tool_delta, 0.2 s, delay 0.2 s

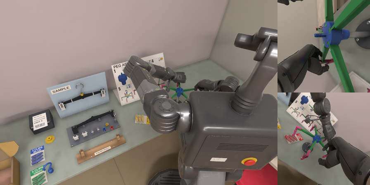R 388 716 762, -7 98 19, -54 -20 81, 19, tips 15 23 124, 15 71 126, 7 44 74, -10 40 66, -22 39 60. L 308 779 963, 11 70 70, -99 2 14, 15, tips 16 -26 124, 15 -69 126, 7 -43 70, -10 -42 62, -22 -41 56. Base. Camera 1709, 1 68 73, 100 -1 0

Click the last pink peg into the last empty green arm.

R500500500500500500501t500500500i500500500m500500500r500500500l500500500 L500501502499507500501t499500500i500501500m499500504r500500502l500500501 B500500500
